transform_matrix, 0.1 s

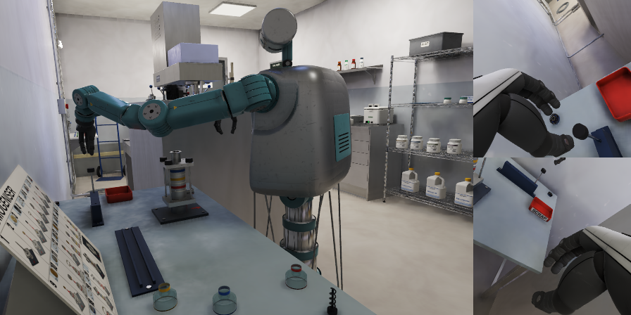R 421 -128 258, 0 0 -100, 70 71 0, 38, tips 14 20 124, 24 73 125, 7 73 125. L 657 424 230, 0 0 -100, -97 26 0, 43, tips 16 -18 125, 24 -76 125, 6 -76 126. Base. Camera -449 1066 393, 56 -81 -18, -83 -56 -3
right matrix: -0.709 0.705 0.003 0.421 0.705 0.709 0.003 -0.128 0.000 0.004 -1.000 0.258; gripper: 0.038; thumb: 0.014 0.020 0.124; index: 0.024 0.073 0.125; middle: 0.007 0.073 0.125
left matrix: -0.255 -0.967 -0.001 0.657 -0.967 0.255 0.001 0.424 -0.001 0.001 -1.000 0.230; gripper: 0.043; thumb: 0.016 -0.018 0.125; index: 0.024 -0.076 0.125; middle: 0.006 -0.076 0.126
base: 0.000 0.000 0.000

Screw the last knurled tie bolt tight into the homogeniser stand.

right thumb: 0.015 0.020 0.124
left matrix: -0.256 -0.967 -0.001 0.658 -0.967 0.256 0.001 0.424 -0.001 0.001 -1.000 0.213; gripper: 0.037; thumb: 0.016 -0.022 0.124; index: 0.024 -0.073 0.125; middle: 0.006 -0.073 0.125
